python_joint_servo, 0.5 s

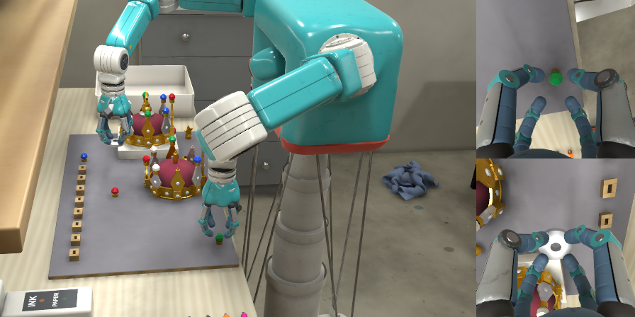R joints 86 40 -99 87 -85 64 -63, 485 -153 115, -1 1 -100, 58 -81 -2, 28, tips 0 -19 122, 22 0 122, 0 22 122, -22 0 122. L joints 74 53 -108 133 -123 63 -46, 265 207 53, 0 1 -100, -87 -50 0, 39, tips 0 26 123, 26 0 123, 0 -26 123, -26 0 123. Torso joints 477. Base. Camera 485 1356 819, -19 -87 -45, -98 19 5
right.servo_j([1.507, 0.699, -1.719, 1.524, -1.482, 1.110, -1.103])
right.gripper.move(0.028)
right.move_thumb(0.000, -0.019, 0.122)
right.move_index(0.022, 0.000, 0.122)
right.move_middle(0.000, 0.022, 0.122)
right.move_ring(-0.022, 0.000, 0.122)
left.servo_j([1.292, 0.917, -1.887, 2.315, -2.155, 1.107, -0.809])
left.gripper.move(0.039)
left.move_thumb(0.000, 0.026, 0.123)
left.move_index(0.026, 0.000, 0.123)
left.move_middle(0.000, -0.026, 0.123)
left.move_ring(-0.026, 0.000, 0.123)
torso.move(0.477)
base.move(0.000, 0.000, 0.000)

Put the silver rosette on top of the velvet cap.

right.servo_j([1.606, 0.638, -1.703, 1.838, -1.544, 1.140, -0.703])
right.gripper.move(0.013)
right.move_thumb(0.000, 0.003, 0.108)
right.move_index(-0.010, 0.000, 0.101)
right.move_middle(0.000, -0.011, 0.100)
right.move_ring(0.011, 0.000, 0.100)
left.move_index(0.027, 0.000, 0.123)
